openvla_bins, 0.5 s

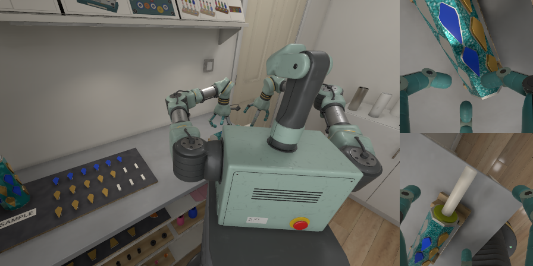R 333 -90 1119, -19 71 68, 58 64 -50, 137, tips 0 -77 147, 66 38 147, -66 38 146. L 117 -33 1049, -5 84 54, 65 44 -62, 43, tips 0 30 133, 25 -15 133, -25 -15 132. Base. Camera 659, 5 -84 -54

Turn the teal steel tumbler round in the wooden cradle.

42 162 92 95 141 105 247 128 128 128 128 128 128 128 128 128 24 156 79 132 69 91 78 128 128 128 128 128 128 127 128 128 128 128 128
